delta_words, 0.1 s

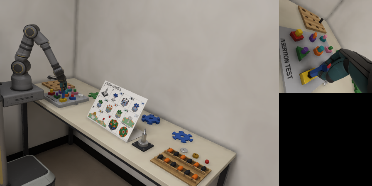R -513 684 1769, 0 100 0, 19 0 98, 7, tips 13 26 104, 13 54 105, 5 38 53. Base. Camera 1597, 4 33 94, 99 -13 0

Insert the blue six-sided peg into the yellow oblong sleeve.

R left 1 down 4 near 2 tipaway 1 close 7t501513496i502488496m500500501 B500500500
